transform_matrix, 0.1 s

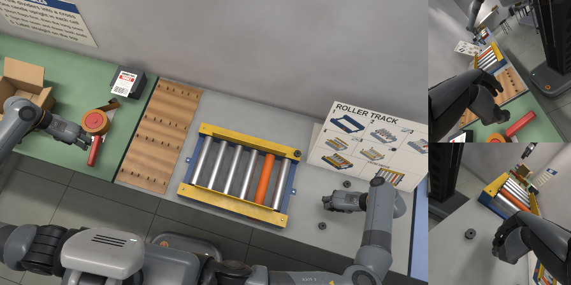R 397 -561 70, -1 0 -100, 15 99 -1, 18, tips 17 31 122, 25 66 124, 6 66 124, -13 40 59. L 400 382 210, 1 1 -100, 0 100 1, 43, tips 17 -17 124, 26 -76 125, 6 -76 125, -13 -40 66. Base. Camera 121 -177 1221, 35 8 -93, 21 -98 -1
right matrix: -0.989 0.146 -0.008 0.397 0.146 0.989 -0.004 -0.561 0.008 -0.005 -1.000 0.070; gripper: 0.018; thumb: 0.017 0.031 0.122; index: 0.025 0.066 0.124; middle: 0.006 0.066 0.124; ring: -0.013 0.040 0.059
left matrix: -1.000 0.004 0.005 0.400 0.004 1.000 0.005 0.382 -0.005 0.005 -1.000 0.210; gripper: 0.043; thumb: 0.017 -0.017 0.124; index: 0.026 -0.076 0.125; middle: 0.006 -0.076 0.125; ring: -0.013 -0.040 0.066
base: 0.000 0.000 0.000

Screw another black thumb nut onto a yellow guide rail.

right matrix: -0.995 0.103 -0.009 0.394 0.103 0.995 0.004 -0.548 0.009 0.003 -1.000 0.112; gripper: 0.004; thumb: 0.020 0.053 0.114; index: 0.024 0.054 0.120; middle: 0.006 0.054 0.119; ring: -0.013 0.041 0.058
left matrix: -1.000 0.004 0.006 0.400 0.004 1.000 0.005 0.382 -0.006 0.005 -1.000 0.210
